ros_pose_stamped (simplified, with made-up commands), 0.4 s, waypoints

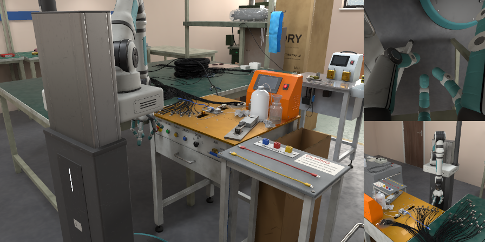R 319 184 731, 0 0 -100, -31 95 0, 31, tips 0 -26 147, 110 -36 131, 13 19 147, -13 18 147, -112 -36 130. Base. Camera -571 -832 1277, 71 62 -33, 66 -75 -1
pose: {position: {x: 0.3186, y: 0.1840, z: 0.7310}, orientation: {x: 0.156, y: -0.988, z: 0.000, w: 0.000}}
gripper: {position: 0.0314}
thumb: {thumb_x: 0.0000, thumb_y: -0.0259, thumb_z: 0.1467}
index: {index_x: 0.1104, index_y: -0.0358, index_z: 0.1315}
middle: {middle_x: 0.0134, middle_y: 0.0186, middle_z: 0.1468}
ring: {ring_x: -0.0131, ring_y: 0.0180, ring_z: 0.1467}
little: {little_x: -0.1118, little_y: -0.0364, little_z: 0.1302}
base: {forward: 0.0000, left: 0.0000, turn_left: 0.000}

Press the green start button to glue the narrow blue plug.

pose: {position: {x: 0.3431, y: 0.1809, z: 0.6988}, orientation: {x: 0.157, y: -0.988, z: 0.001, w: 0.000}}
gripper: {position: 0.0236}
thumb: {thumb_x: 0.0000, thumb_y: -0.0191, thumb_z: 0.1445}
index: {index_x: 0.1124, index_y: -0.0368, index_z: 0.1295}
middle: {middle_x: 0.0105, middle_y: 0.0145, middle_z: 0.1449}
ring: {ring_x: -0.0102, ring_y: 0.0143, ring_z: 0.1448}
little: {little_x: -0.1123, little_y: -0.0364, little_z: 0.1292}
